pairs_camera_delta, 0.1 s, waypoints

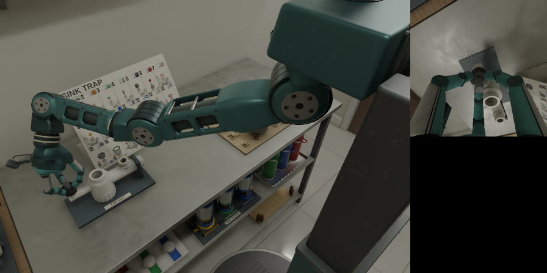R -399 139 820, 2 73 68, 24 -67 71, 27, tips 0 -22 152, 19 11 153, -18 11 151. Base. Camera 783, -2 -73 -68

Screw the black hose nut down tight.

position x=+0 y=+7 z=+5 rotation rx=+0.4 ry=+16.7 rz=+15.4 grip=+1 thumb thumb_x=+0 thumb_y=+1 thumb_z=+1 index index_x=+0 index_y=+0 index_z=+0 middle middle_x=-1 middle_y=+0 middle_z=+1 | base forward=+0 left=+0 turn_left=+0.0
